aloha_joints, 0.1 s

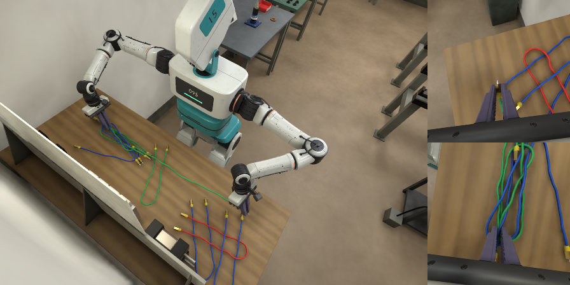R joints 109 87 -124 107 -84 72 -72, 364 -419 24, 0 17 -98, 100 0 0, 10. L joints 114 83 -122 126 -108 93 126, 350 446 79, 4 33 -94, 99 -12 0, 13. Torso joints 330. Base. Camera 767 444 1095, -51 -26 -82, -56 83 9
[1.982, 1.440, -2.123, 2.191, -1.886, 1.622, 2.202, 0.10, 1.898, 1.510, -2.157, 1.876, -1.459, 1.262, -1.254, 0.08, 0.330, 0.000, 0.000, 0.000]

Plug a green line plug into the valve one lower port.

[1.988, 1.487, -2.104, 2.147, -1.896, 1.633, 2.125, 0.00, 1.897, 1.513, -2.155, 1.871, -1.461, 1.264, -1.261, 0.00, 0.330, 0.000, 0.000, 0.000]
